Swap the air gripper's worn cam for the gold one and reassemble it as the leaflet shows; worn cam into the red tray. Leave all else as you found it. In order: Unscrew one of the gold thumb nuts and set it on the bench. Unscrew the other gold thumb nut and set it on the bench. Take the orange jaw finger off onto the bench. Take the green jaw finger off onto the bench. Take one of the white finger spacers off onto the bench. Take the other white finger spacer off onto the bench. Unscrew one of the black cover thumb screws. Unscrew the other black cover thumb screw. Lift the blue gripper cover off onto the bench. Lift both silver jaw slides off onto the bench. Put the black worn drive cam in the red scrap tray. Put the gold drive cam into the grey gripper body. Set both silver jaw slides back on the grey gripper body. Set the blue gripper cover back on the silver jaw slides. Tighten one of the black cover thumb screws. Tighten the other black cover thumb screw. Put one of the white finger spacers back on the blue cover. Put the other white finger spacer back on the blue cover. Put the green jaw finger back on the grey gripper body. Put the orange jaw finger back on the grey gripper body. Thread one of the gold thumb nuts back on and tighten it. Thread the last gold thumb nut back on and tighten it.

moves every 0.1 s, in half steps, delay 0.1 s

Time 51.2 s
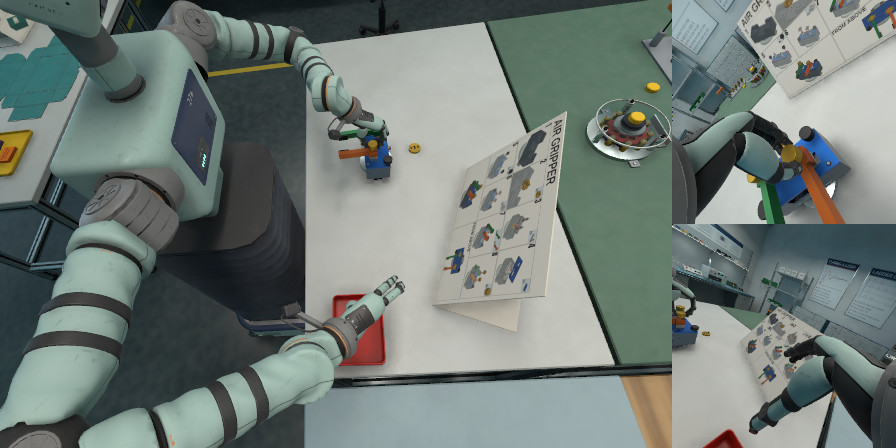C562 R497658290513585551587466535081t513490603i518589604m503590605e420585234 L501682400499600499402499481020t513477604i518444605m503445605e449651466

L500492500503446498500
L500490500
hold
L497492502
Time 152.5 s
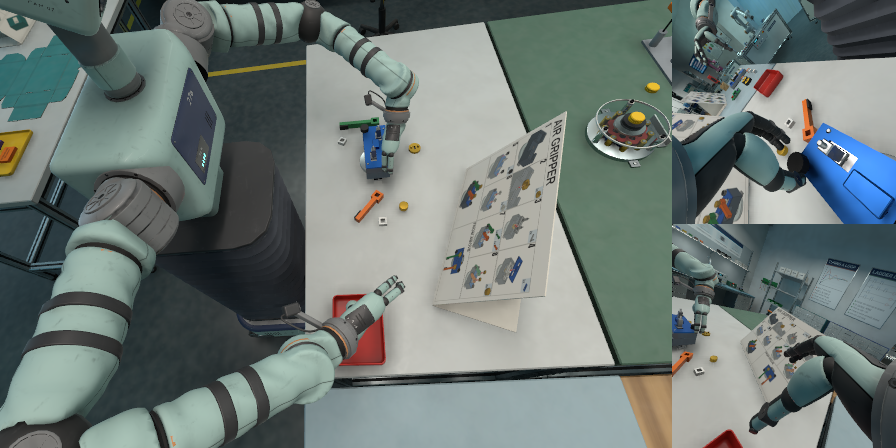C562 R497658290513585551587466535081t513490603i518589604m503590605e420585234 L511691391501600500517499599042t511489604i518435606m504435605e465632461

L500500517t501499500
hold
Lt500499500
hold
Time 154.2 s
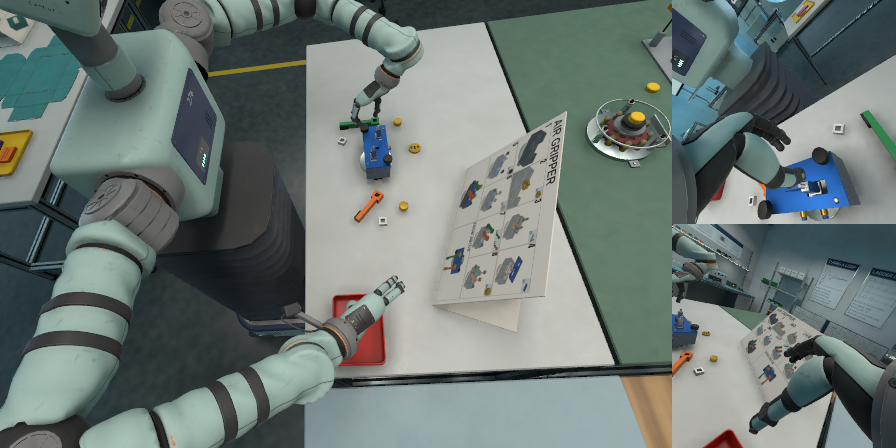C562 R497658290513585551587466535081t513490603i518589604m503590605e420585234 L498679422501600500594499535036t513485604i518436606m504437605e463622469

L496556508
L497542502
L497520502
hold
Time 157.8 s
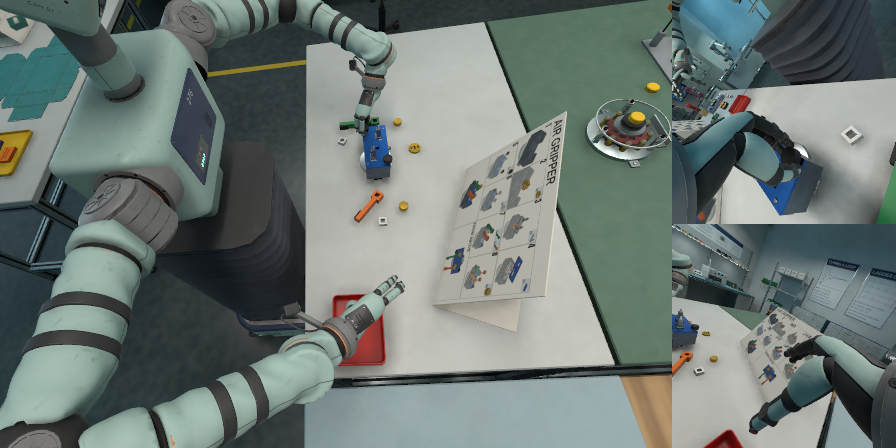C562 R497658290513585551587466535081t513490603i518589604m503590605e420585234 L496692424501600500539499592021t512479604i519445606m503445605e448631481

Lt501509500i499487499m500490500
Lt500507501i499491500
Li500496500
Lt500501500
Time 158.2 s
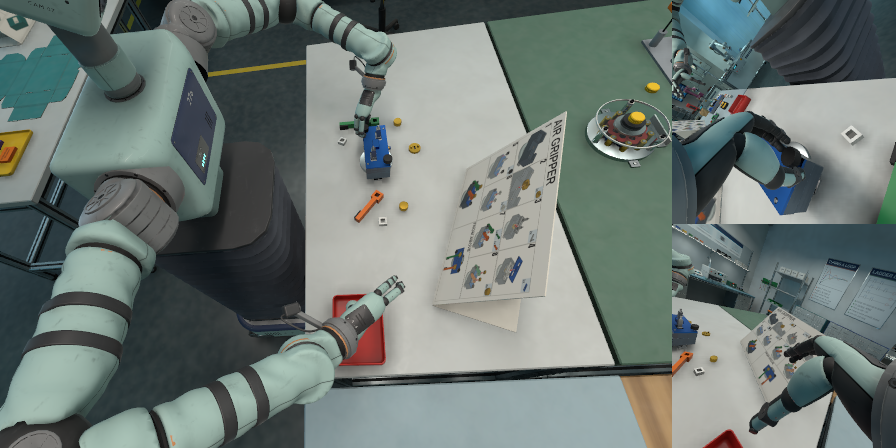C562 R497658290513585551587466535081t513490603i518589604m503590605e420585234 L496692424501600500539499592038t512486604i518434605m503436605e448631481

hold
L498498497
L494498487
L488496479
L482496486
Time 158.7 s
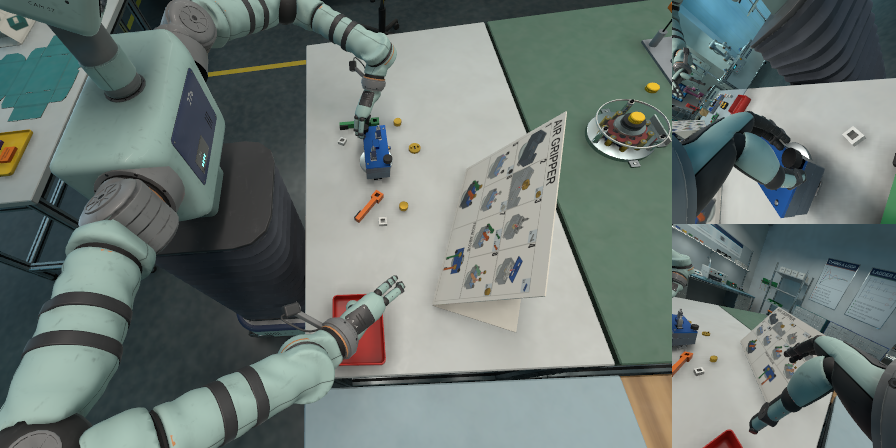C562 R497658290513585551587466535081t513490603i518589604m503590605e420585234 L496692423501600501539499592040t512487604i518434606m503435605e448631480

L477496492
L476496490t502495500
L478496483
L485498476t502491500
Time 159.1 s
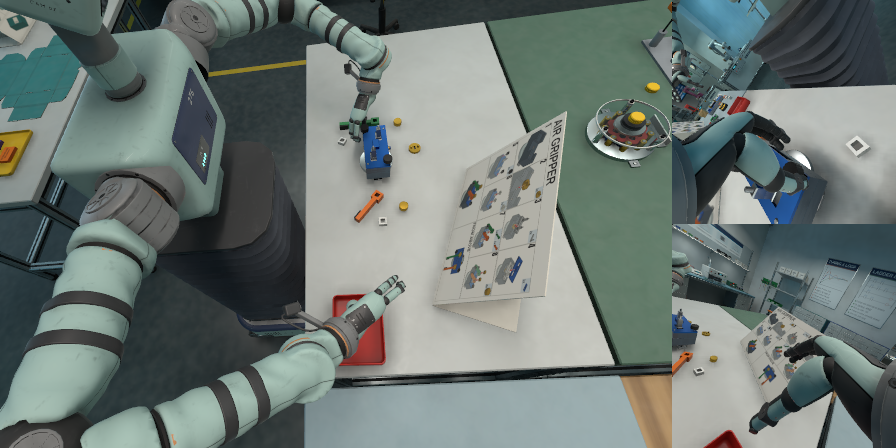C562 R497658291513585551587466535081t513490603i518589604m503590605e420585234 L492692421501600501539499592047t512493604i518434606m503435605e446631482

L495498472t500489500
L505496472t498489500
L514498478t495491499
L519500489t494496499
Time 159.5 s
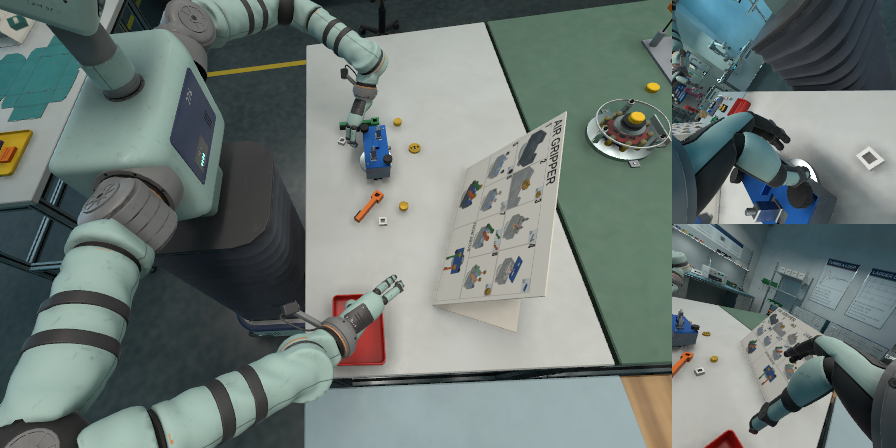C562 R496658291513585551587466535081t513490603i518589604m503590605e420585234 L490691416501600501539499592038t517485605i518434606m503435605e448632480

L520498501t497500500
L517496510t499504500
L514496520t500505501
L509496526t501507501
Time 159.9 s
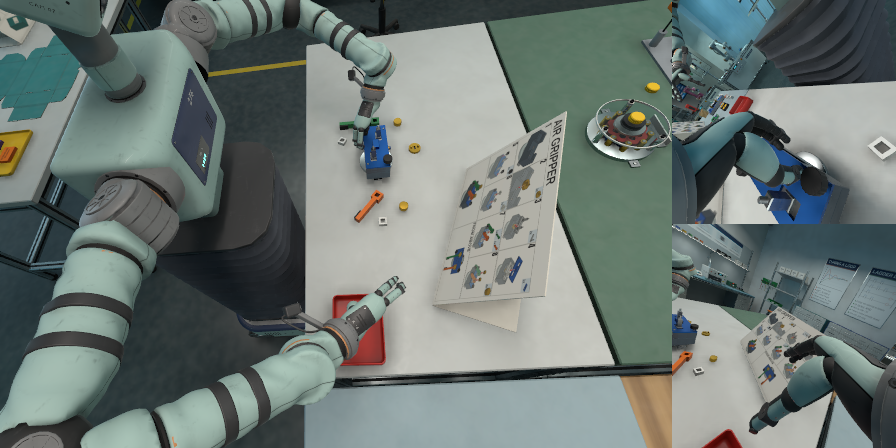C562 R497658290513585551587466535081t513490603i518589604m503590605e420585234 L495692414500600500539500592034t512480604i518434606m503435605e451632478

L501498529t502510501
L491500529t504510501
L483498524t505509500e487488516
L476498515t507506500
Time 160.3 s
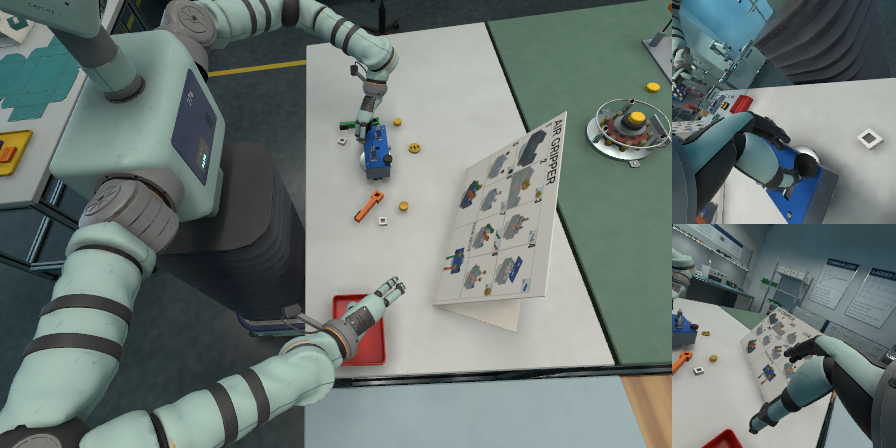C562 R497658290513585551587466535081t513490603i518589604m503590605e420585234 L497691419501600500539499592039t508486604i518434606m503435605e449632479

L471498504t508502500
L475496493t506498500
L481496484t502496500
L489498478t498495500
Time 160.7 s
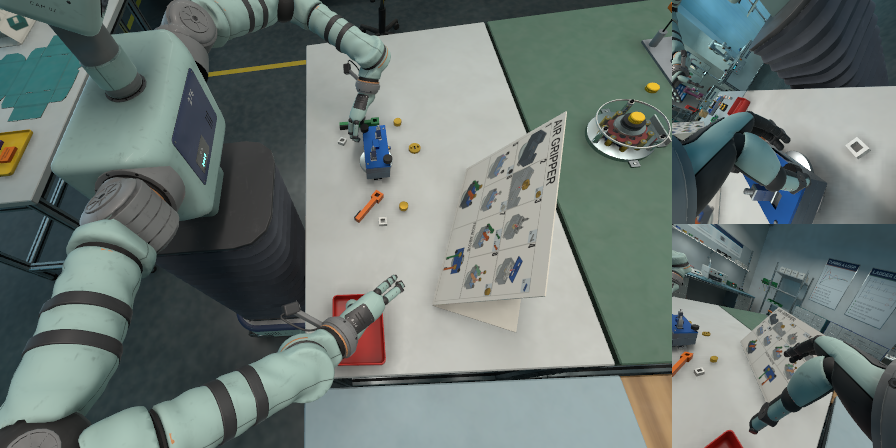C562 R497658291513585551587466535081t513490603i518589604m503590605e420585234 L492691420501600500539499592046t516493604i518434606m503435605e447630482

L497498475t496495500
L507498478t495495500
L513498481t493494500
L519498489t490495500
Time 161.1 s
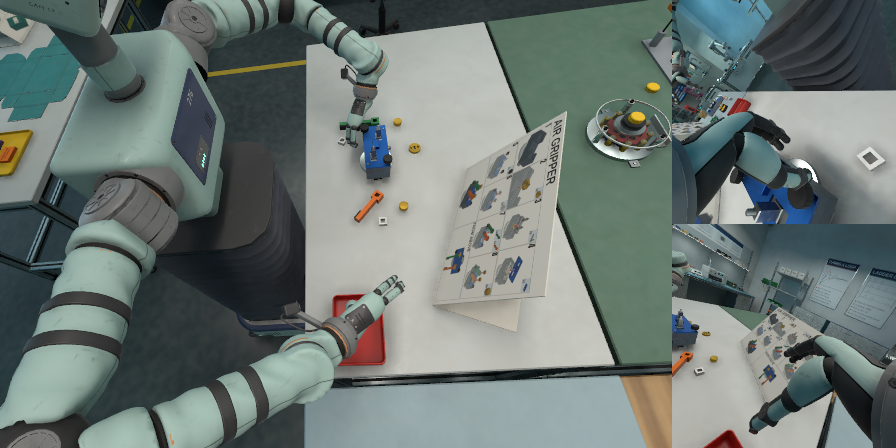C562 R497658291513585551587466535081t513490603i518589604m503590605e420585234 L490691416501600501539499592042t520489605i518434606m503435605e448631480

L523498498t491499500
L524498510t493502500
L517498520t497503500
L506498525t501503500
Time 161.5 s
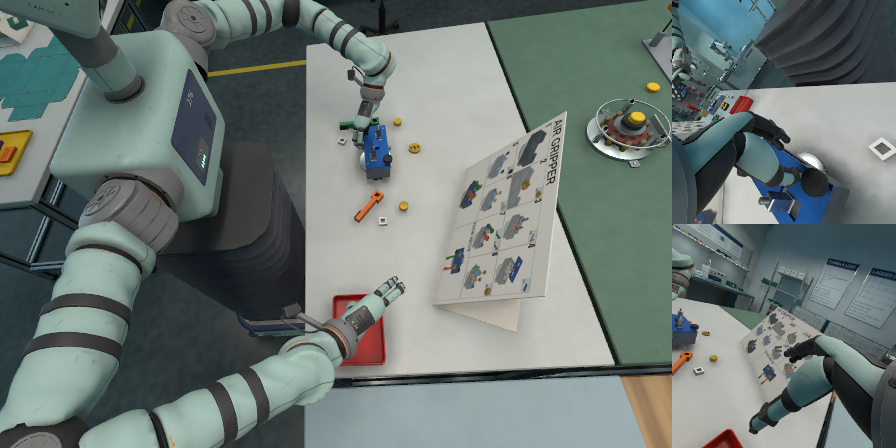C562 R497658290513585551587466535081t513490603i518589604m503590605e420585234 L496691414500600501539499592037t509483604i518434606m503435605e451632478

L499496526t503503500
L490496524t505504500
L482498520t507504501
L476498512t509503501
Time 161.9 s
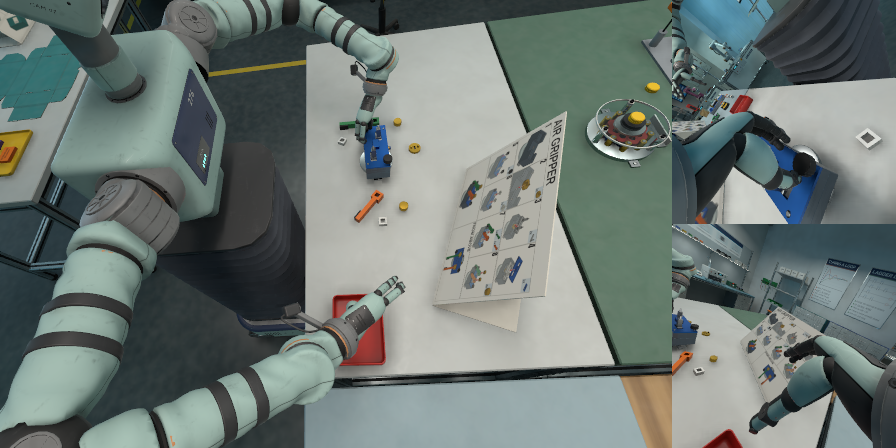C562 R497658290513585551587466535081t513490603i518589604m503590605e420585234 L496691419501600500539499592039t506486604i518434606m503435605e450631479

L472498502t510500501
L473498492t509496500
L477496485t506493500
L487496478t502493499
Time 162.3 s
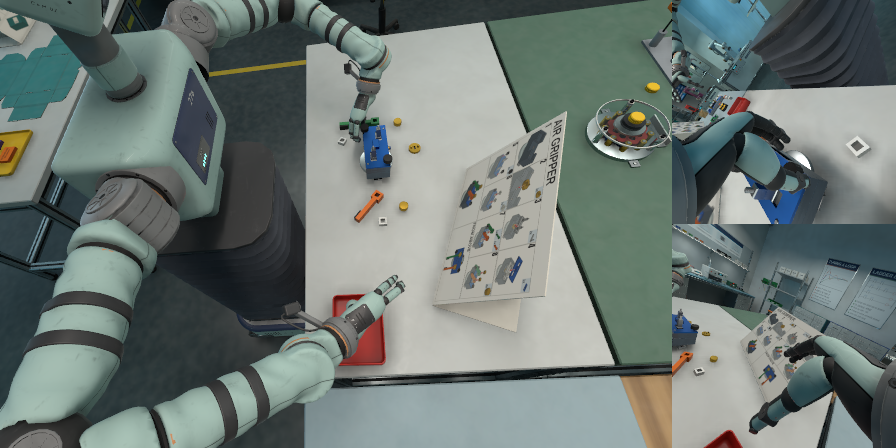C562 R497658291513585551587466535081t513490603i518589604m503590605e420585234 L492692420501600501539499592046t515492605i518434606m503435605e447630482

L497498475t499495500
L507498478t497498500
L513498484t495500500
L519498492t494501500
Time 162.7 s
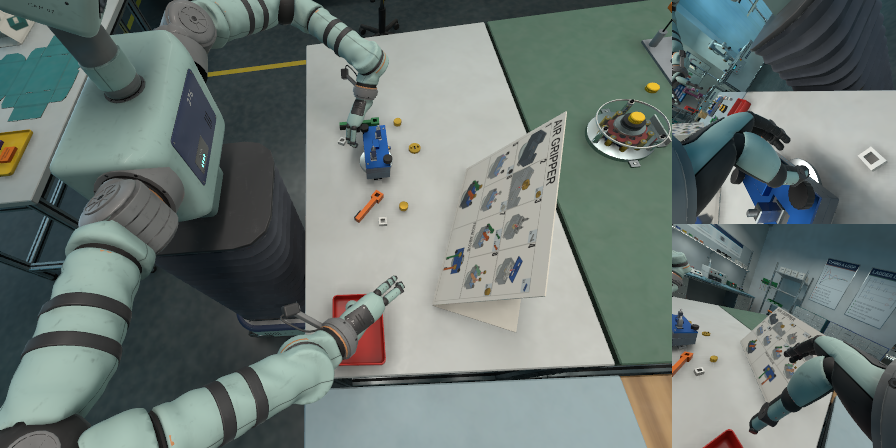C562 R497658290513585551587466535081t513490603i518589604m503590605e420585234 L491691415501600501539499592038t518485604i518434606m503435605e448631480

L522498499t493502500
L523498511t493504500
L518498519t495506500
L509498526t497508500
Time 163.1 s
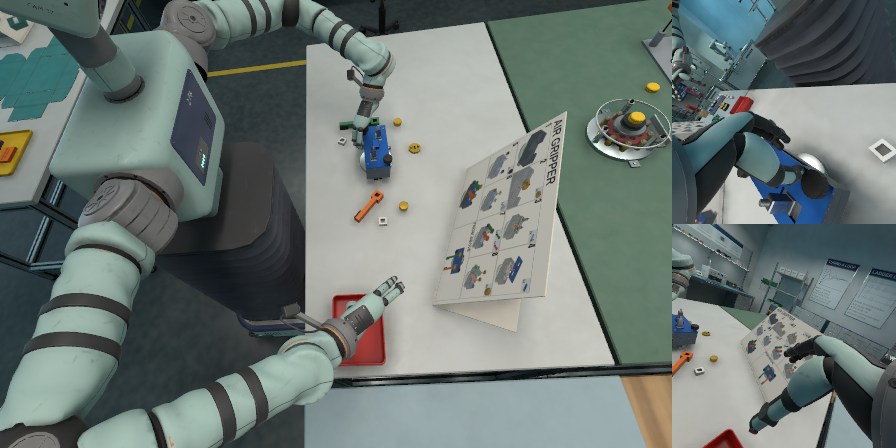C562 R497658290513585551587466535081t513490603i518589604m503590605e420585234 L495691414500600501539499592035t512482604i518434606m503435605e451632478

L499498530t500508500
L490498527
L483498522t504505501
L478498513t506503501
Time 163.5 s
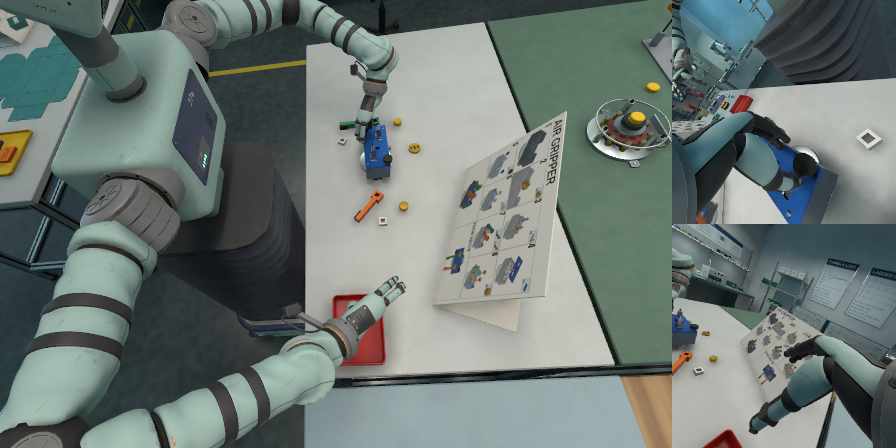C562 R497658290513585551587466535081t513490603i518589604m503590605e420585234 L496691419501600500539499592042t507488604i518434606m503435605e449631479

L472498502t507500501
L475498493t506497501
L481498484t505494500
L488498476t502493500
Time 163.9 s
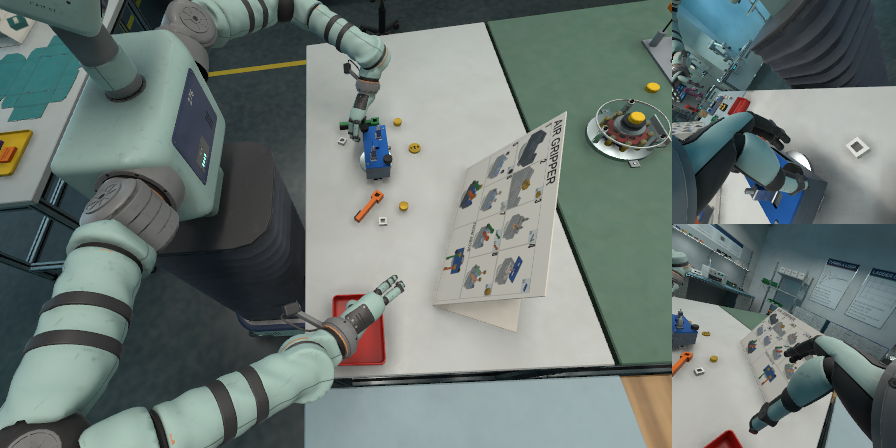C562 R497658291513585551587466535081t513490603i518589604m503590605e420585234 L492691420501600501539499592047t513494605i518434606m503435605e446631482

L494498475t500492500
L505496477t498491500
L513496481t496492499
L521498488t494495499
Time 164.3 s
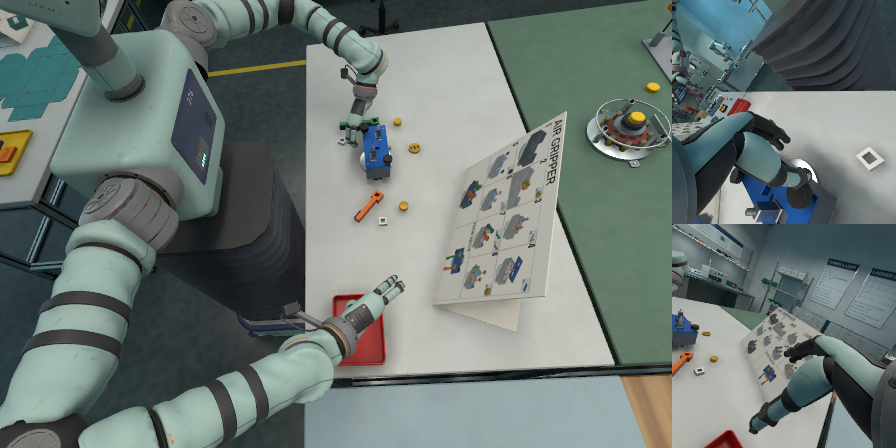C562 R497658291513585551587466535081t513490603i518589604m503590605e420585234 L490691416500600501539499592041t519488605i518434606m503435605e448632480

L523498498t493499499
L521498509t494502500
L516496518t496504500
L507496524t498506501
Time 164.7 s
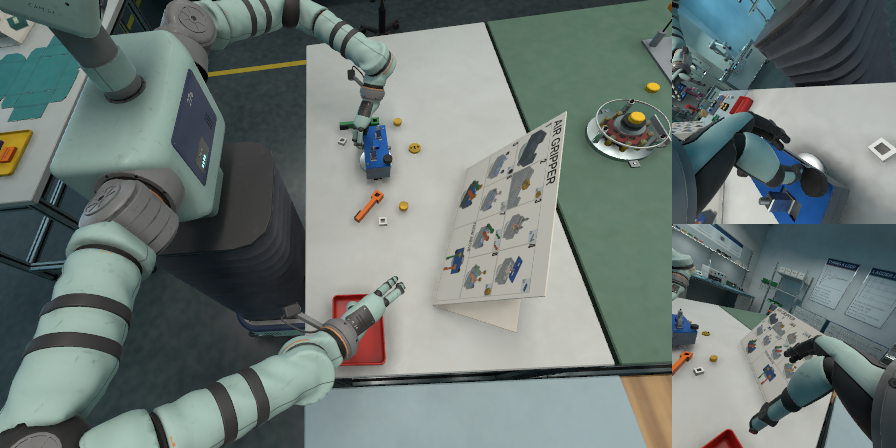C562 R497658290513585551587466535081t513490603i518589604m503590605e420585234 L495691414500600501539499592034t512481604i518434606m503435605e451632478

L500498527t500507501
L491498526t502507501
L486498525t504506501
L491500526t506505501
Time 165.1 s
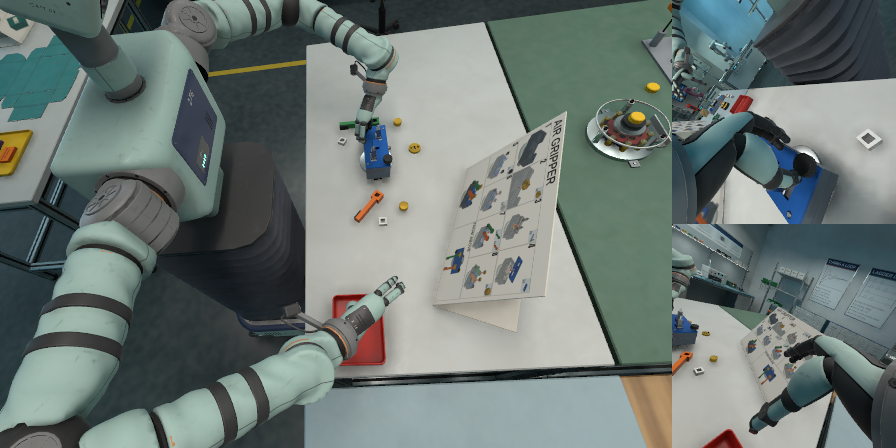C562 R497658290513585551587466535081t513490603i518589604m503590605e420585234 L496691419501600500539499592039t507485604i518434606m503435605e449631479

L499500526t508502500
L502498516t503499500
Lt501497500
Lt499497500
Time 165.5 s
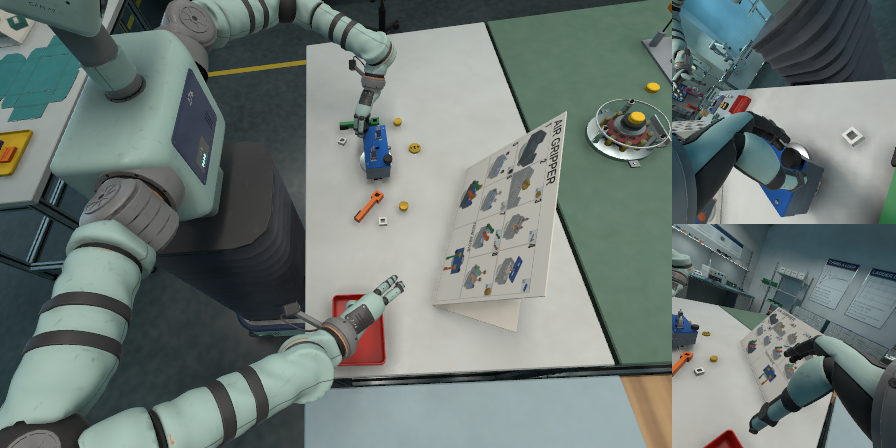C562 R497658291513585551587466535081t513490603i518589604m503590605e420585234 L496691424501600500539500592043t513490605i518434606m503435605e448631481

hold
L498498501
hold
L494496495
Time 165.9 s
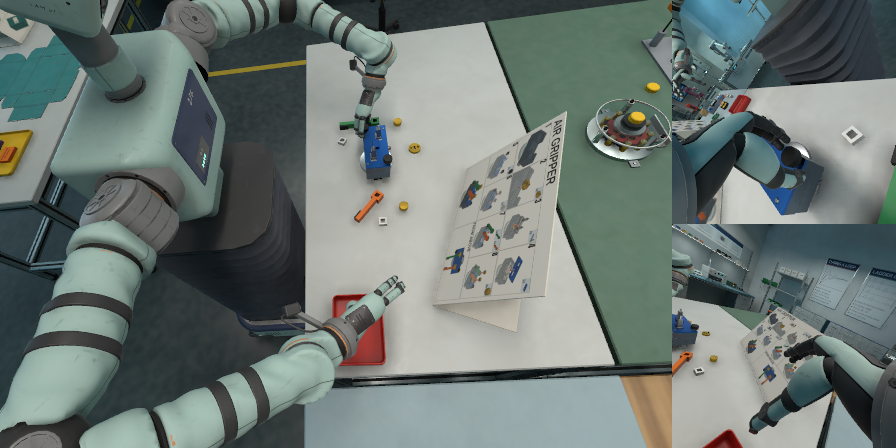C562 R497658290513585551587466535081t513490603i518589604m503590605e420585234 L496692424501600500539499592040t513487605i518434606m503435605e448631481

L490494483
L486496480
L480496489
L477496492
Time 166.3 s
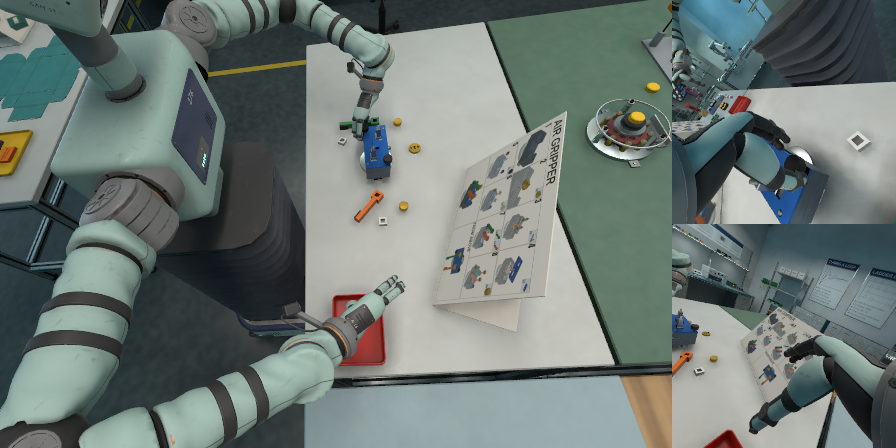C562 R497658291513585551587466535081t513490603i518589604m503590605e420585234 L494691421501600501539499592044t512491605i518434606m503435605e448631481

L476496487t501494500e496494505
L481498479t502492500
L488498472t501490500
L499496471t499489499
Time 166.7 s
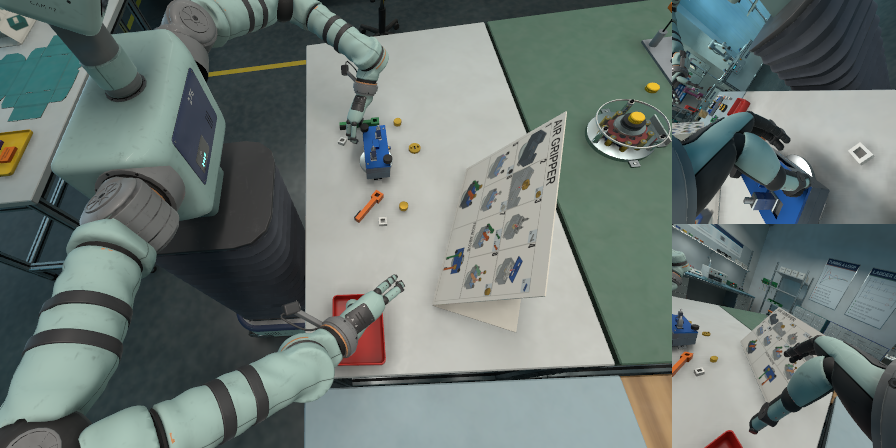C562 R497658291513585551587466535081t513490603i518589604m503590605e420585234 L490691419501600501539499592045t515492605i518434606m503435605e446630482

L511496475t497491499
L518498484t495494499
L521498495t496498500
L521496505t498502500
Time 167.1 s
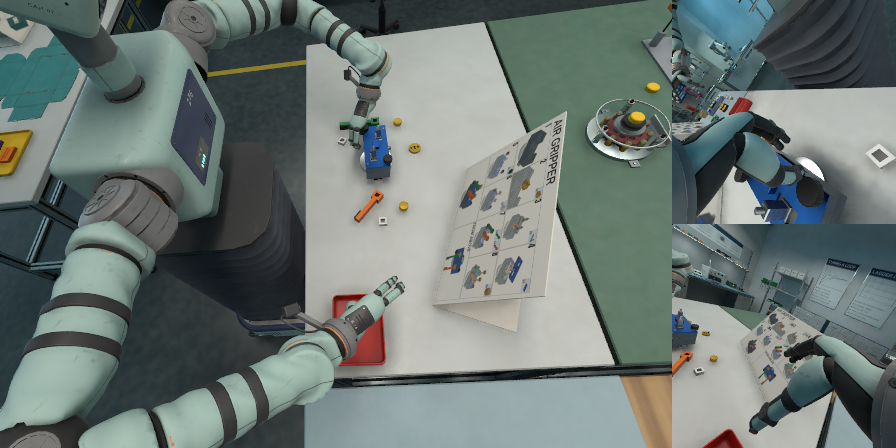C562 R497658290513585551587466535081t513490603i518589604m503590605e420585234 L493691414500600501539499592035t513481604i518434606m503435605e449631479

L515496514t500505501
L509498520t501506501
L504498527t502508501
L495498528t503509501
